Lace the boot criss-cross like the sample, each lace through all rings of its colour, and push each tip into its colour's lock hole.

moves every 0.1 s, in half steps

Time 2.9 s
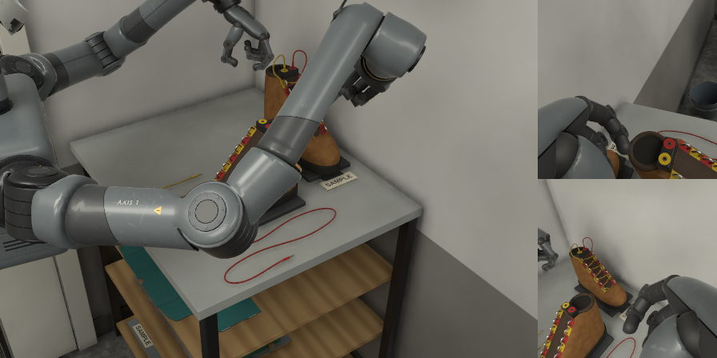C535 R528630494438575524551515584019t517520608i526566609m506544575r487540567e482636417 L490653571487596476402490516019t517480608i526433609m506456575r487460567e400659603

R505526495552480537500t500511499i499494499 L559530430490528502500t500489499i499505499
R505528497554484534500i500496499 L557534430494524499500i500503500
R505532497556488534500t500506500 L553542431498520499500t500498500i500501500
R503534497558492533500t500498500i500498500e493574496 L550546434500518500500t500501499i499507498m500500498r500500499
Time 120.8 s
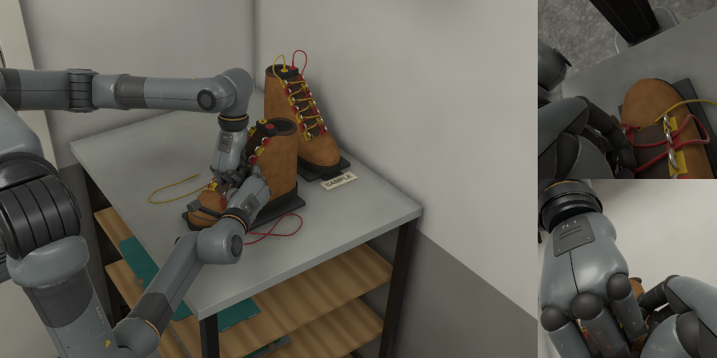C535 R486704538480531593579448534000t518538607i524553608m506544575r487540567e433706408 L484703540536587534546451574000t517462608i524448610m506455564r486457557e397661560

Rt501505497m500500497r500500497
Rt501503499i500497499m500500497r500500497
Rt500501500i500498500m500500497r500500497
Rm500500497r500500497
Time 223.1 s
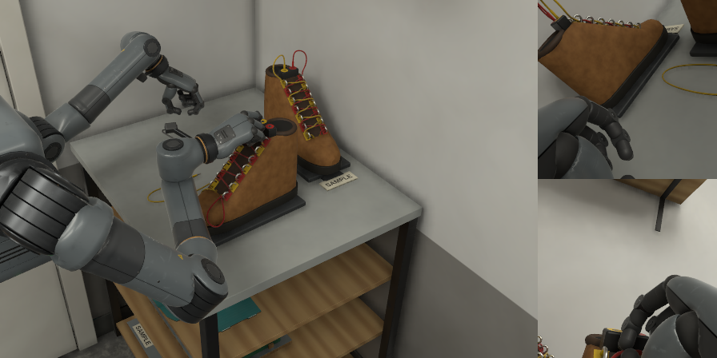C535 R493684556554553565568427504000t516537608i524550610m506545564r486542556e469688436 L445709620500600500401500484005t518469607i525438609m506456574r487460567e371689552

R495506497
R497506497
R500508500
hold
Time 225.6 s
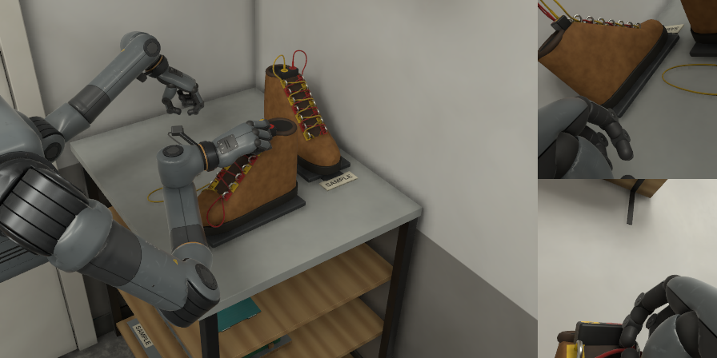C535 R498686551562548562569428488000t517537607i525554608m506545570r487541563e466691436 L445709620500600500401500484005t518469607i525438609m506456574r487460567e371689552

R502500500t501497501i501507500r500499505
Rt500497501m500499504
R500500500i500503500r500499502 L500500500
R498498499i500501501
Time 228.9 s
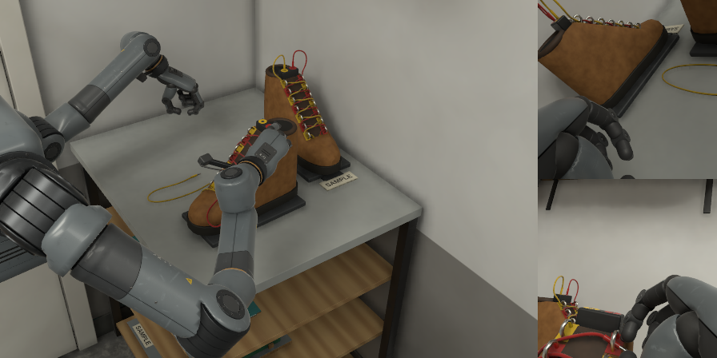C535 R501688547511558581560432541000t518535608i525559609m506544575r487540567e479679410 L445709620500600500401500484005t518469607i525438609m506456574r487460567e371689552

Rt500499500
Rt500502500i500497500
Rt500504500i500495500
Ri500495500
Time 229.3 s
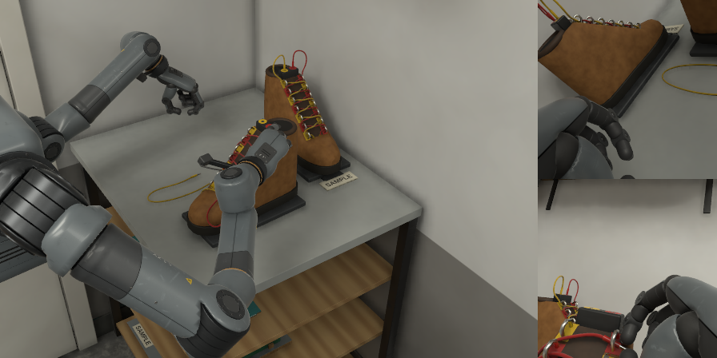C535 R501688547511558581560432541000t518537607i525555609m506544575r487540567e478679410 L445709620500600500401500484005t518469607i525438609m506456574r487460567e371689552

Rt500504500i500495500
Rt500499500i500499499
Rt500501498i500496497m500500499r500500499
Rt501504497i500494496m500500497r500500497
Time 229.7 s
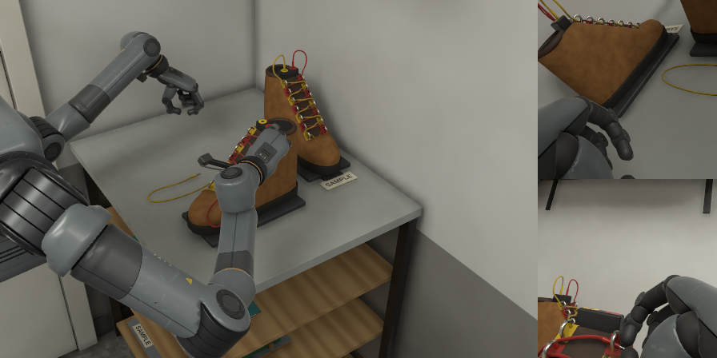C535 R501688547511558581561432541000t518538607i525555609m506544574r487540566e479679410 L445709620500600500401500484005t518469607i525438609m506456574r487460567e371689552

Rt501505497i500493496
Rt500505498m500500497r500500497
Rm500500497r500500497
Rm500500497r500500497
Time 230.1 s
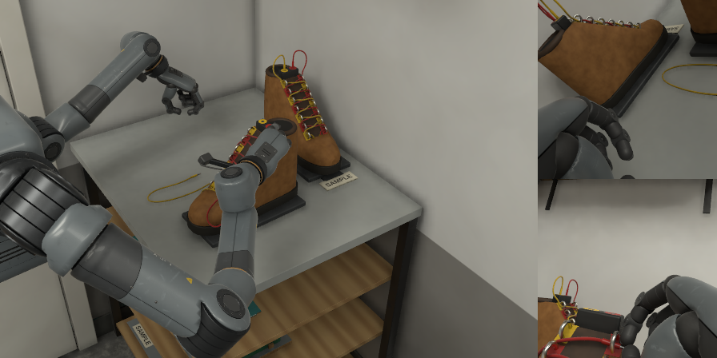C535 R502688548511558581561432541000t517540606i525554609m506544570r487540562e479679410 L445709620500600500401500484005t518469607i525438609m506456574r487460567e371689552

Rt501503499m500500497r500500497
Rm500500497r500500497
Rm500500497
Ri500492496m500500497r500501498
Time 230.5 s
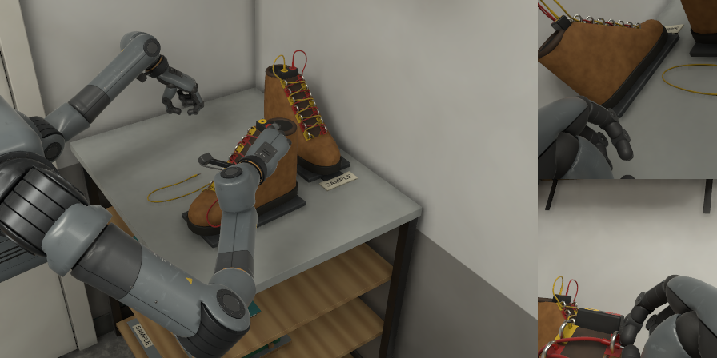C535 R502688548511558581561432541000t517540606i525554609m506544566r487540559e479679410 L445709620500600500401500484005t518469607i525438609m506456574r487460567e371689552

Rm500500497r500501498
Rm500501498
R500500500m500501498r500501499
hold
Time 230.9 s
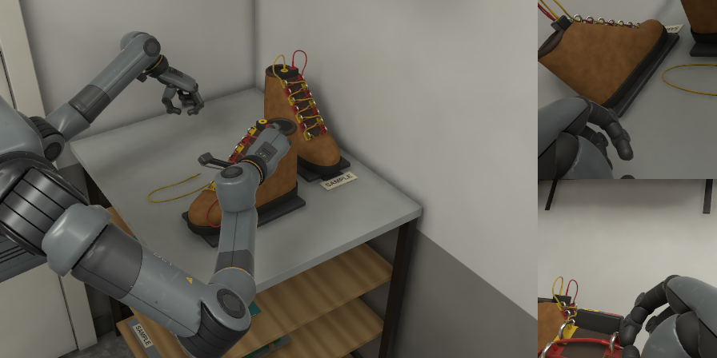C535 R502688548511558581561432541000t517539606i525554609m506545563r487542557e479679410 L445709620500600500401500484005t518469607i525438609m506456574r487460567e371689552

Rr500501499
hold
R500500500
hold
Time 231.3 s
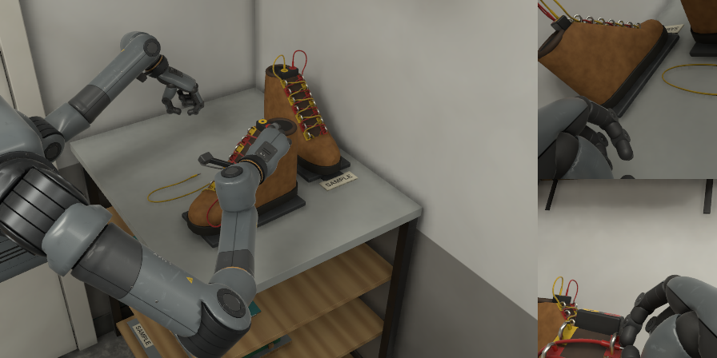C535 R502688548511558581561432541000t517539607i525553609m506545563r486542556e479679410 L445709620500600500401500484005t518469607i525438609m506456574r487460567e371689552

hold
hold
hold
Rt501502499i500497498
Rt500499500i500501500
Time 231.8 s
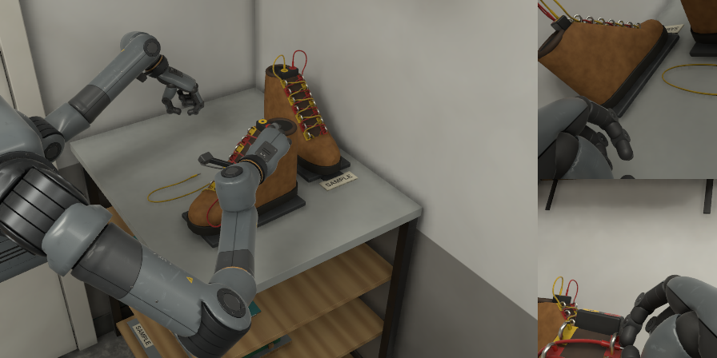C535 R502688548511558581561432541000t517539607i525554609m506545563r486542556e479679410 L445709620500600500401500484005t518469607i525438609m506456574r487460567e371689552

hold
Rt500498500i500502500
Rt500497500i500503500
Rt500496500i500504500
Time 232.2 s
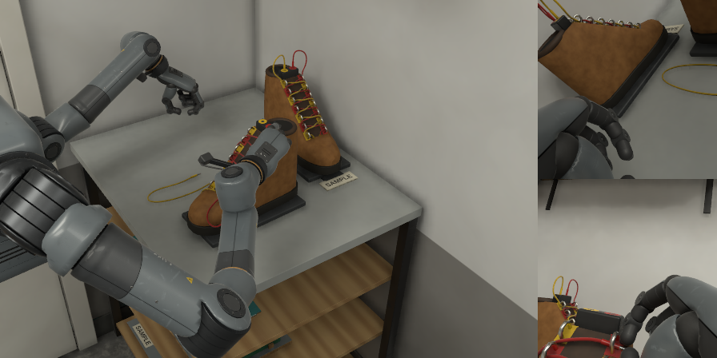C535 R502688548511558581560432541000t517537607i525556609m506545563r486542556e479679410 L445709620500600500401500484005t518469607i525438609m506456574r487460567e371689552

Rt500498500
hold
R500500500
R500504500t500500501i500499500m500499503r500499502
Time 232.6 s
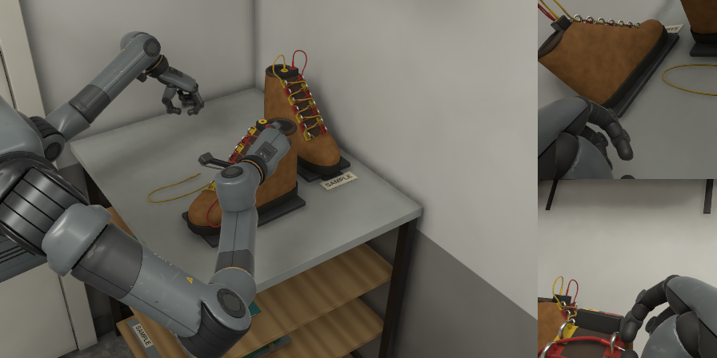C535 R502688548511558581560432541000t517535607i525558609m506545563r486542556e479679410 L445709620500600500401500484005t518469607i525438609m506456574r487460567e371689552

R500506502t500504501i500495500m500499512r500498510
hold
Ri500495500
Rt500499500i500499500
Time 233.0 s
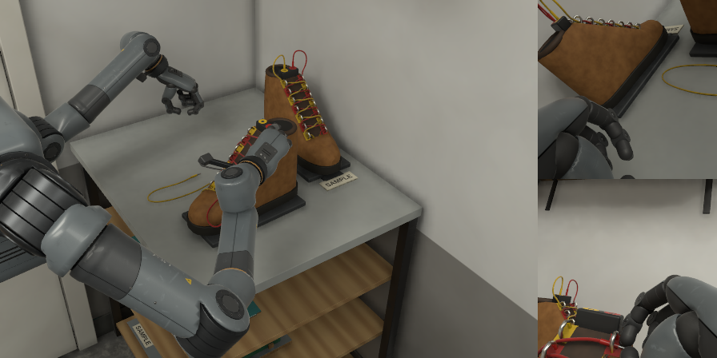C535 R502688548511558581560431541000t517539607i525554609m506544575r487540566e478680410 L445709620500600500401500484005t518469607i525438609m506456574r487460567e371689552

R500504502t500501499i500497498m500500499
Rt501504498i500495497m500500497r500500497
Rt501506497i500494496
Rt501505498m500500497r500500497
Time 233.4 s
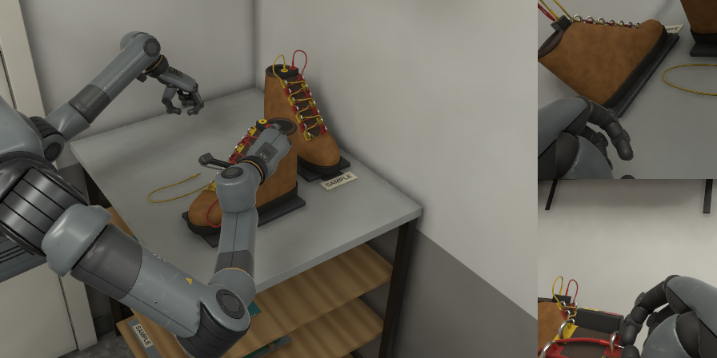C535 R502688548511558581561432541000t518540606i525554608m506544572r487540563e478679410 L445709620500600500401500484005t518469607i525438609m506456574r487460567e371689552

Ri499494497m500500497r500500497
Rm500500497
Rm500500497r500500497
Rm500500497r500500497
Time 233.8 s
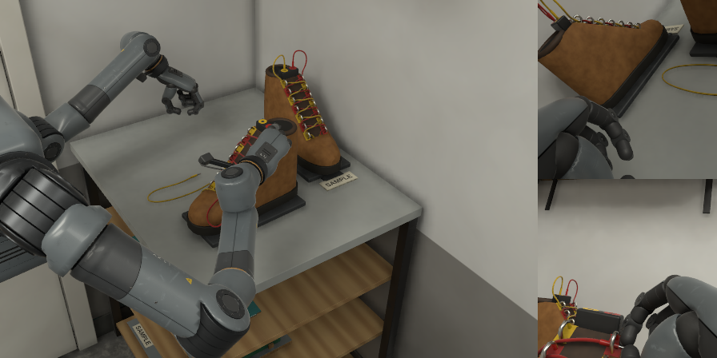C535 R502688548511558581561432541000t518540606i525554609m506544568r487540560e478679410 L445709620500600500401500484005t518469607i525438609m506456574r487460567e371689552

Rm500500497
Rm500500497r500501498
hold
Rt500504498m500501498r500501499
hold
Rr500501499
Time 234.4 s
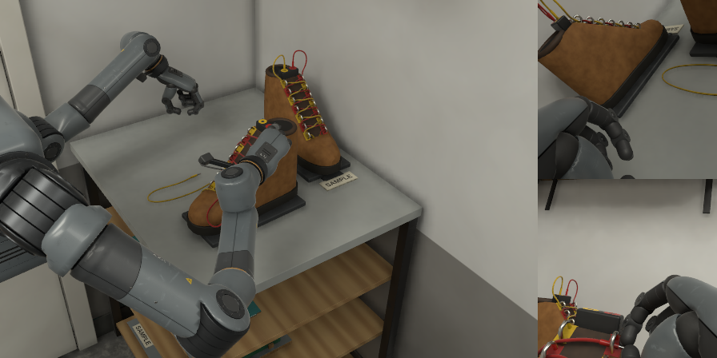C535 R502688548511558581561432541000t517540606i525554609m506545564r487542557e478679410 L445709620500600500401500484005t518469607i525438609m506456574r487460567e371689552

hold
hold
R500502500498504500500
R500498498491514506500
R500496498482528513500
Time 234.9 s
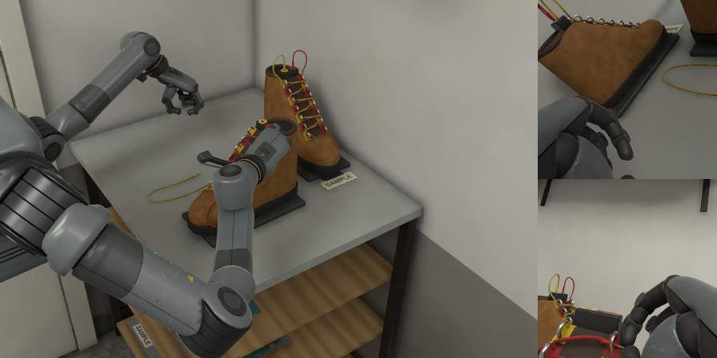C535 R502688547514560579564434539000t517540606i524553608m506545564r486542557e480678411 L445709620500600500401500484005t518469607i525438609m506456574r487460567e371689552

R498494499473540517500
R495494497464552523500
R495494497461558524500t501501500i500498499e507490595
R496494499459558524500m500499502r500500502
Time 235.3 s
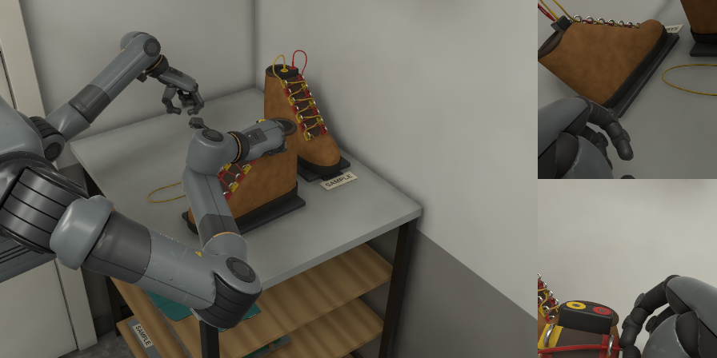C535 R502687546527579555585453525000t516540606i524552608m506545564r486542557e483674424 L445709620500600500401500484005t518469607i525438609m506456574r487460567e371689552

R498492500463552524500m500499503r500499503
R496492501470542520500
R498494499480528511500t501502499i500497498m500500502r500499502
R498496499491514504500
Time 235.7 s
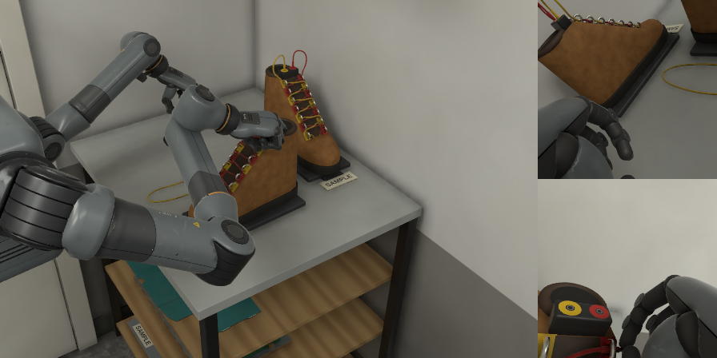C535 R502687545528592527595469505000t517540607i524552608m506544567r487541560e480673443 L445709621500600500401500484005t518469607i525438609m506456574r487460567e371689552

hold
R502498500500502500500
Rt501502500i500498499m500500499r500501499
hold
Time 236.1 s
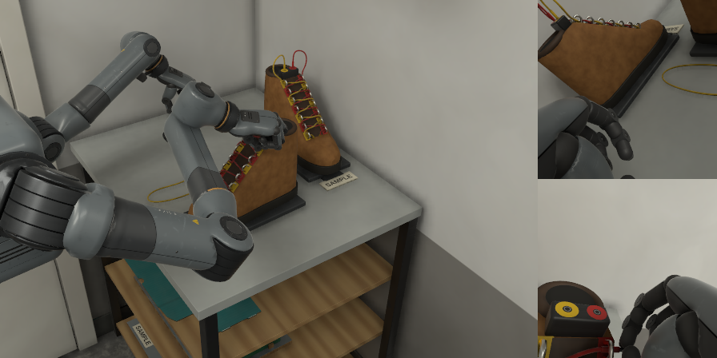C535 R502686545528592526595470503000t517540607i524552608m506544567r487541560e479673444 L445709620500600500401500484005t518469607i525438609m506456574r487460567e371689552

hold
R501498498 L503482495494500493500
R502498493 L505460488488498484500
R507498488 L510430481478498470500
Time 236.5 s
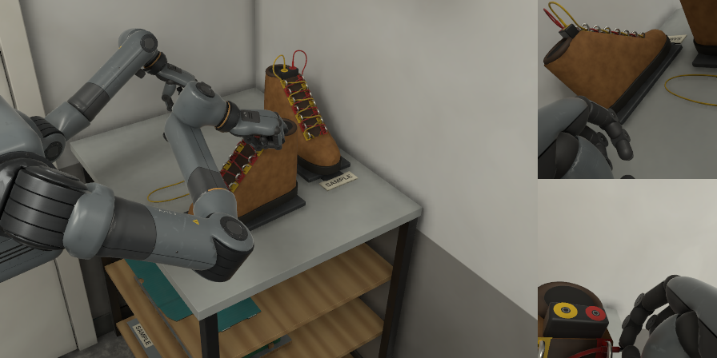C535 R502686544529592526595470503000t517540607i524552609m506544567r487542559e480673444 L446705619506600496401505484005t518469607i525438609m506456574r487460567e371689552

R516500482498500500500 L514406472470498460500
R532506478492496502500e515490476 L517390469466498453500
R548516476485488506500e519484469 L521388466463498451500
R570528475478480512500e523480466 L524390461461498452500
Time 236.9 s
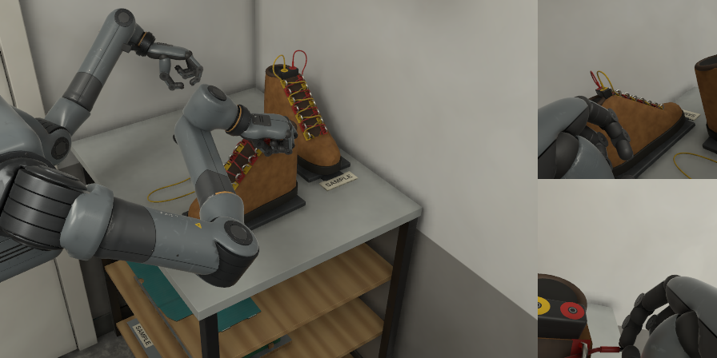C535 R509688540526594521596472508000t517540607i524552609m506544567r487542559e482671439 L450682612538588472408533477005t518469607i525438609m506456574r487460567e376688550

R587542477471472515500 L526394456461498452500
R593552477471466517500i500497498 L528402454462498454500e509514477
R592558480474464519500 L528410454464496455500e478520487
R588566481480466517500 L520432464473498465500e475518490
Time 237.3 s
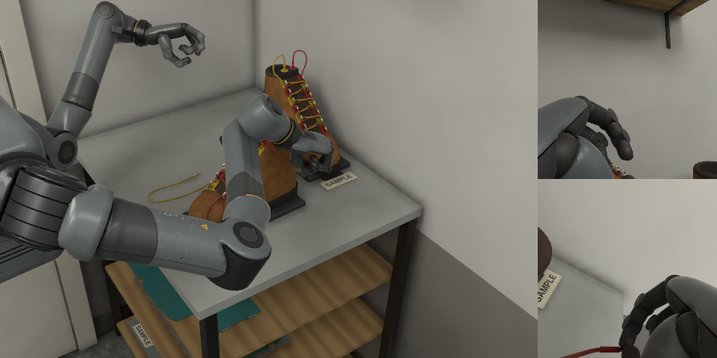C535 R528699534510599504593489535000t517540607i524552609m506544567r487542559e487666433 L457659601566559453425555463005t518469607i525438609m506456574r487460567e378691546

R584572480487466514500 L514456474482500476500e493510487
R579578479493466512500 L509478487491500488500
R576582482498468509500m500500501r500499501
R566582484501474506500
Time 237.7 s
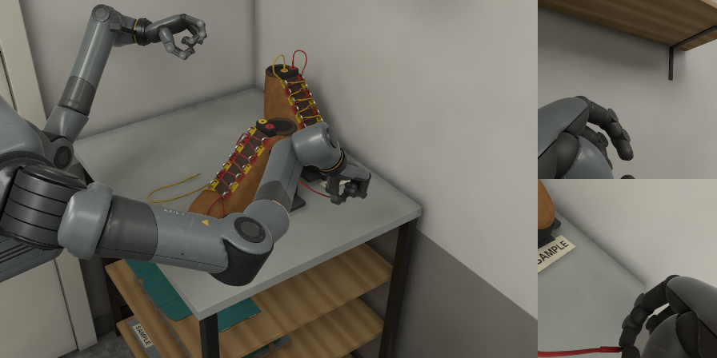C535 R544714530501600497583501555000t517540607i524552609m506544567r487542559e487664434 L459652598572547449431559459005t518469607i525438609m506456574r487460567e377692544

R551576488504478501500
R516562500506484499500m500500501
R482548511504490499500
R453534520
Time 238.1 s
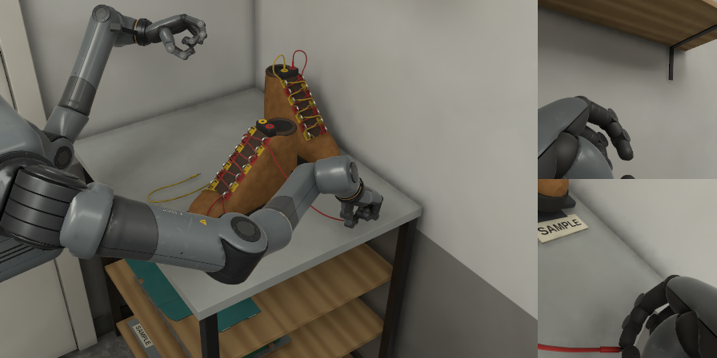C535 R550730530499600500574501568000t517540607i524552609m506544568r487541560e485667437 L459652598571547449431559459005t518469607i525438609m506456574r487460567e377692544

R442526522t502502499
R449522519m500500499r500501499
R466520512
R482514509t501501499
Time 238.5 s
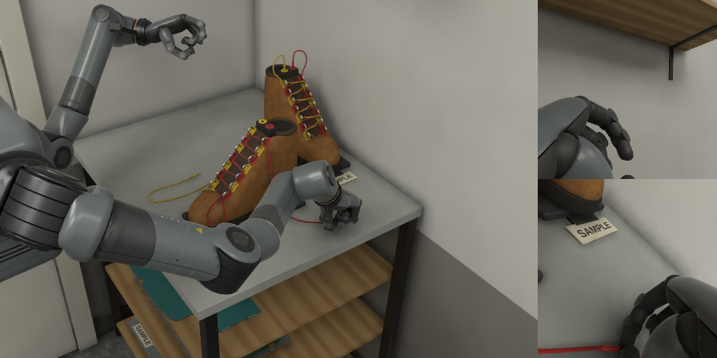C535 R540735533500600500573500568000t517540607i524552609m506544567r487542559e482672436 L459652598572547449431559459005t518469607i525438609m506456574r487460567e377692544

R493508504i500498499
R498504500t500501500i500499500
Rt500500501i500501500
Rt500499500i500502500
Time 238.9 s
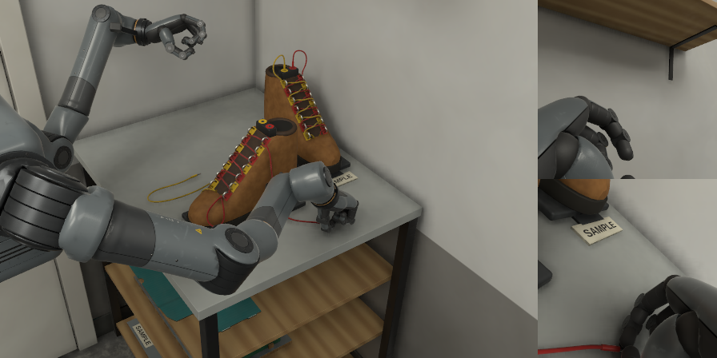C535 R539736534500600500573500568000t517539607i524553609m506544567r487542559e482672437 L459652598571547449431559459005t518469607i525438609m506456574r487460567e377692544

Rt500498500i500503500
Rt500497500i500503500
Rt500494500i501507500m500500502r500499501
Rt500491501i501510500m500500504r500499504
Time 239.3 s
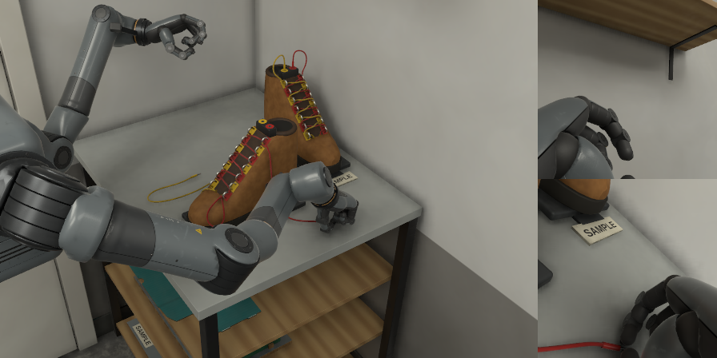C535 R539736534500600500573500568000t517536607i525556608m506544568r487542559e482672437 L459652598571547449431559459005t518469607i525438609m506456574r487460567e377692544

Ri501509500m500500505r500499505
Ri500503501m500500505r500499505
R498500500t500497500
R496496499t500499500m500500502r500500502e505494495
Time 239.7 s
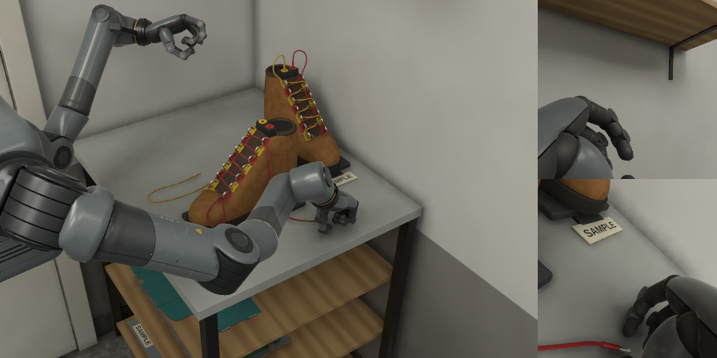C535 R539736534500600500573500568008t517529608i525564609m506544574r487540565e482672437 L459652598571547449431559459005t518469607i525438609m506456574r487460567e377692544

R494492499t501503499i500499499
R485484499t501506499i500497498m500500498r500500499
R476478502t501507498i500496498m500500497r500500497
R467476502t500498500i500500501m500500501r500500501
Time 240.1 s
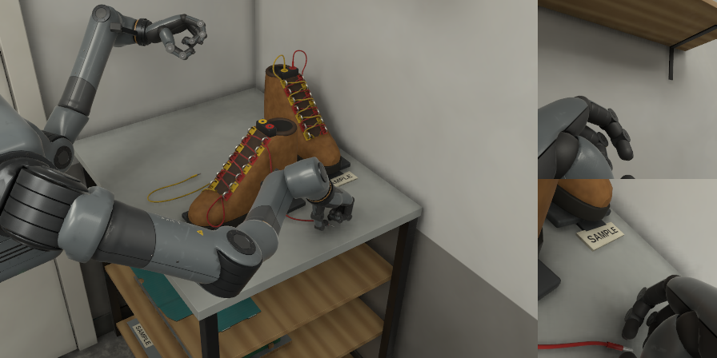C535 R536733534500600500573500568002t518534606i525561607m506544572r487540565e483672434 L459652598571547449431559459005t518469607i525438609m506456574r487460567e377692544

R467476502t499496501
R475482500
R484490500
R492496502
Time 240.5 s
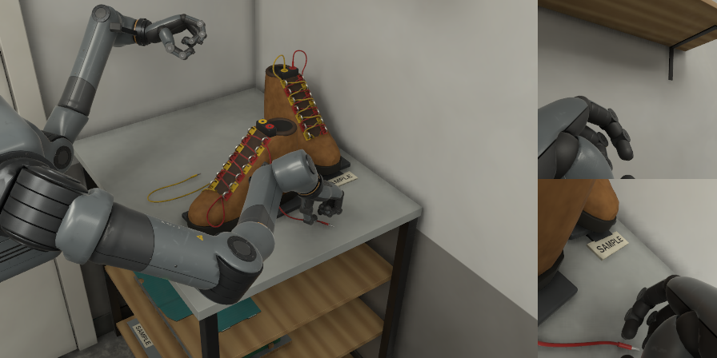C535 R530729534500600500573500568006t517530607i525562609m506544575r487540567e483672431 L459652598571547449431559459005t518469607i525438609m506456574r487460567e377692544

R498498500
hold
hold
hold
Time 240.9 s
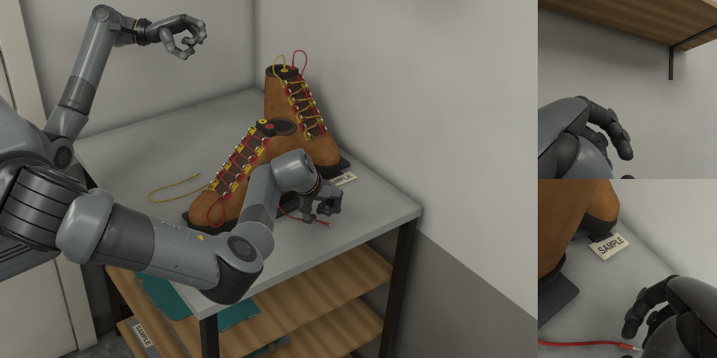C535 R530729534500600500573500568007t517530607i525562609m506544575r487540567e483672431 L459652598571547449431559459005t518469607i525438609m506456574r487460567e377692544

hold
hold
hold
hold
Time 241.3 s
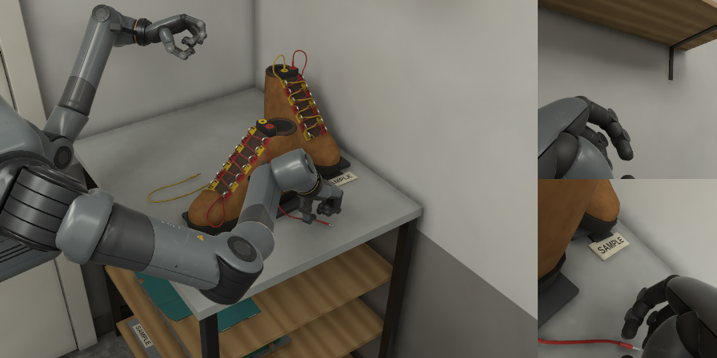C535 R530729534500600500573500568007t517530607i525562609m506544575r487540567e483672431 L459652598571547449431559459005t518469607i525438609m506456574r487460567e377692544

hold
hold
hold
hold
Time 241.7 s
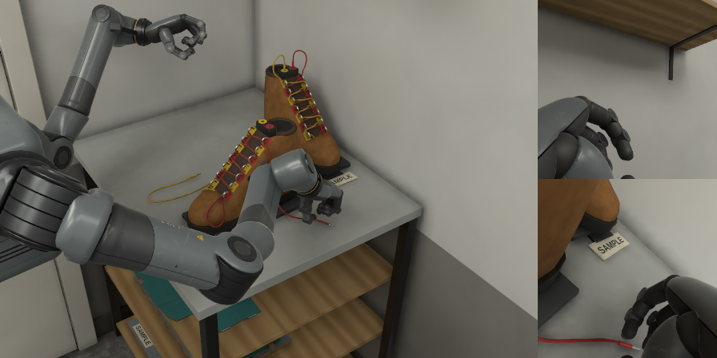C535 R530729534500600500573500568007t517530607i525562609m506544575r487540567e483672431 L459652598571547449431559459005t518469607i525438609m506456574r487460567e377692544

hold
hold
hold
hold
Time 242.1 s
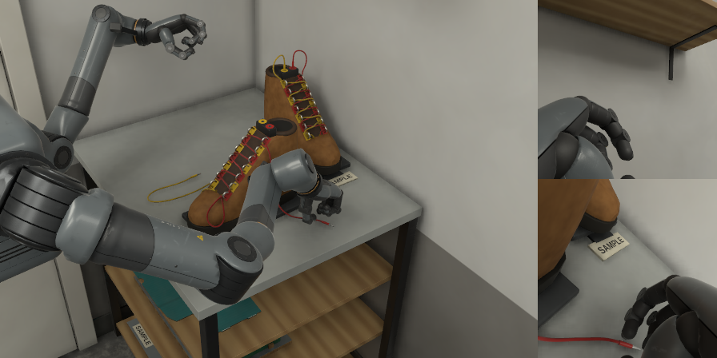C535 R530729534500600500573500568007t517530607i525562609m506544575r487540567e483672431 L459652598571547449431559459005t518469607i525438609m506456574r487460567e377692544

hold
hold
hold
hold
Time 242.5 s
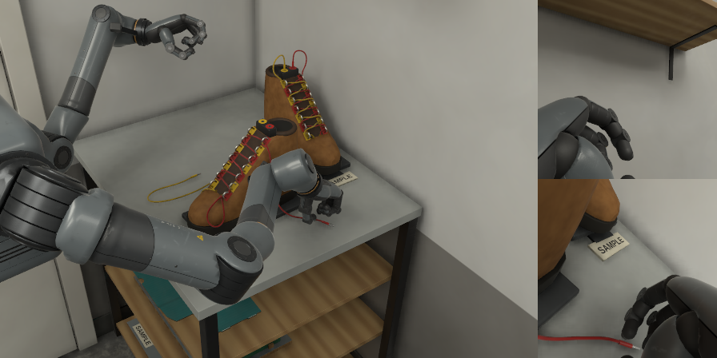C535 R530729534500600500573500568007t517530607i525562609m506544575r487540567e483672431 L459652598571547449431559459005t518469607i525438609m506456574r487460567e377692544

hold
hold
hold
hold
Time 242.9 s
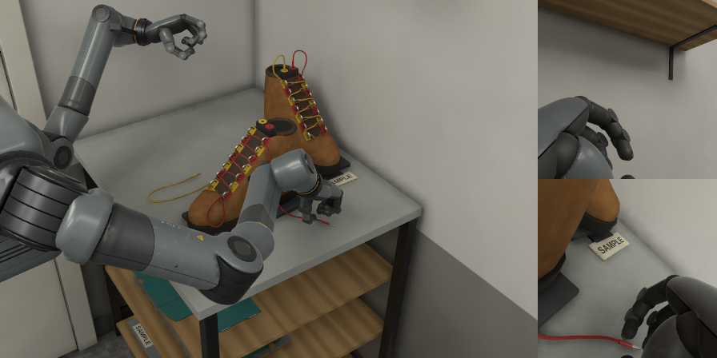C535 R530729534500600500573500568007t517530607i525562609m506544575r487540567e483672431 L459652598571547449431559459005t518469607i525438609m506456574r487460567e377692544

hold
hold
hold
hold
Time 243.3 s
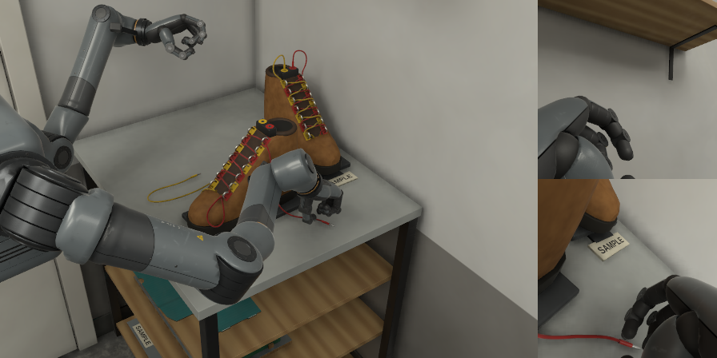C535 R530729534500600500573500568007t517530607i525562609m506544575r487540567e483672431 L459652598571547449431559459005t518469607i525438609m506456574r487460567e377692544

hold
hold
hold
hold
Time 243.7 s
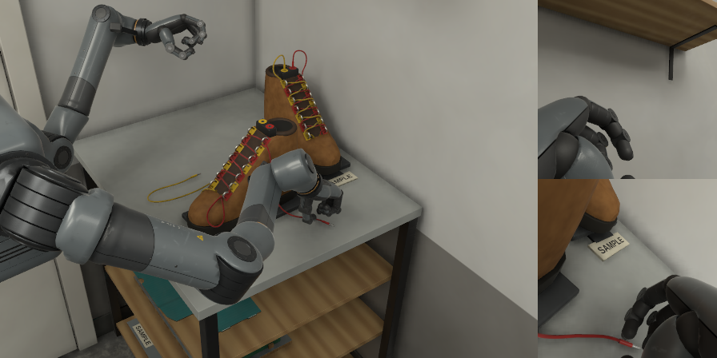C535 R530729534500600500573500568007t517530607i525562609m506544575r487540567e483672431 L459652598571547449431559459005t518469607i525438609m506456574r487460567e377692544

hold
hold
hold
hold
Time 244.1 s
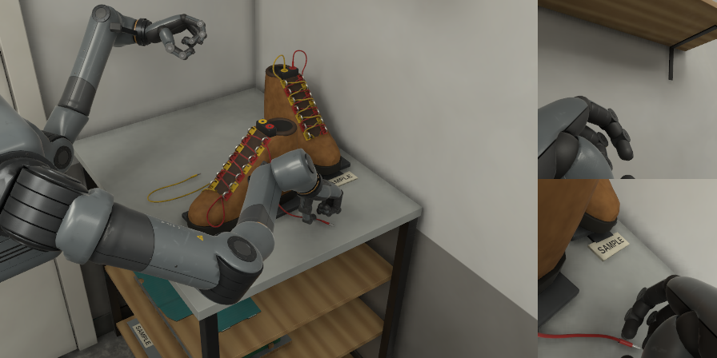C535 R530729534500600500573500568007t517530607i525562609m506544575r487540567e483672431 L459652598571547449431559459005t518469607i525438609m506456574r487460567e377692544

hold
hold
hold
hold
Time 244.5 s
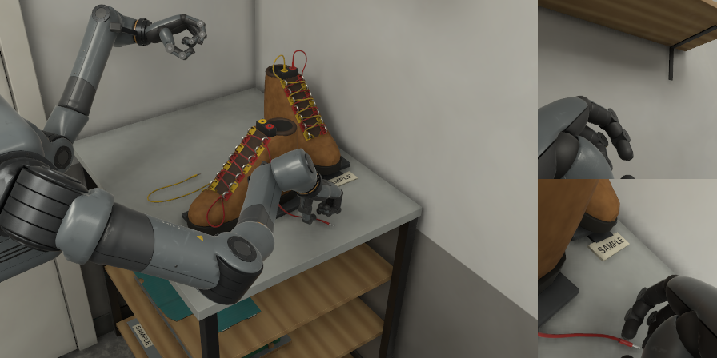C535 R530729534500600500573500568007t517530607i525562609m506544575r487540567e483672431 L459652598571547449431559459005t518469607i525438609m506456574r487460567e377692544

hold
hold
hold
hold
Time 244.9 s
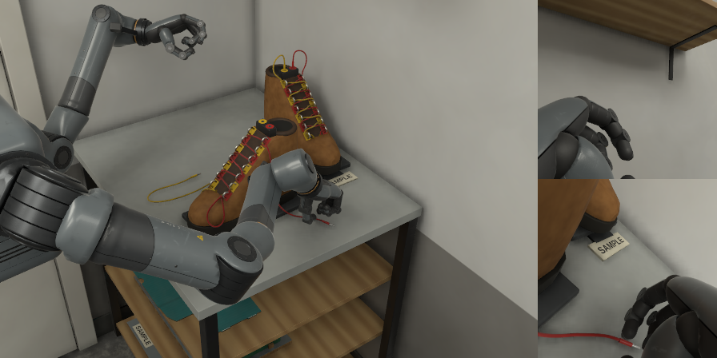C535 R530729534500600500573500568007t517530607i525562609m506544575r487540567e483672431 L459652598571547449431559459005t518469607i525438609m506456574r487460567e377692544

hold
hold
hold
hold
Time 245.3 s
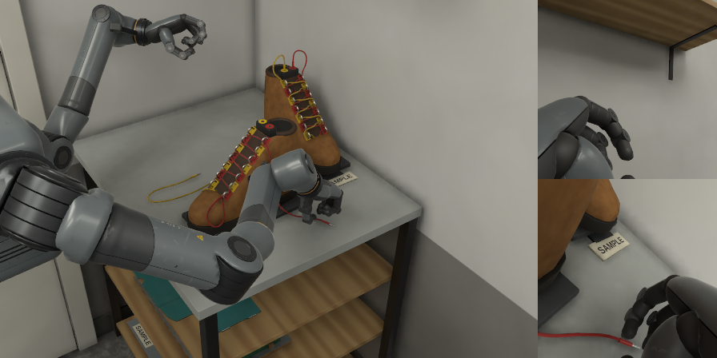C535 R530729534500600500573500568007t517530607i525562609m506544575r487540567e483672431 L459652598571547449431559459005t518469607i525438609m506456574r487460567e377692544

hold
hold
hold
hold
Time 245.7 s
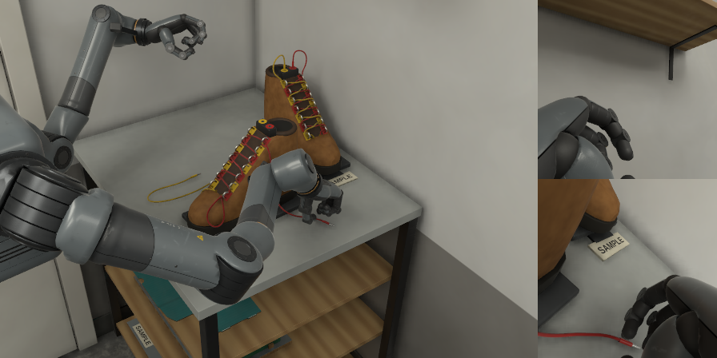C535 R530729534500600500573500568007t517530607i525562609m506544575r487540567e483672431 L459652598571547449431559459005t518469607i525438609m506456574r487460567e377692544

R489484498496494501500 Li500501500
R478464495490488502500 Lt500499500i500502499
R463436491483478504500 Lt500496499i500504498m500500498r500499498
R446414489477470506500 Lt500499500i500501500m500500501r500499500
